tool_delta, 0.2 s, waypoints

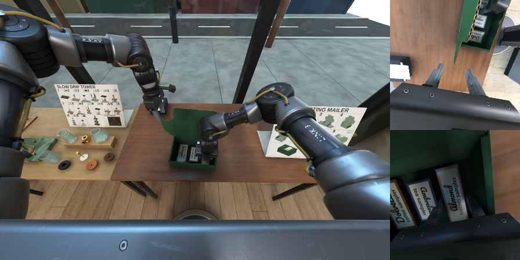R 61 677 333, 2 99 15, 99 0 -10, 52. L -167 452 448, 7 100 -4, -13 -3 -99, 52. Base. Head 0 52. Camera 696, 0 79 62, 100 0 0

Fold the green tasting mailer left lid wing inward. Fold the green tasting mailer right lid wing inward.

R502500502500500499500 L500500502 B500500500
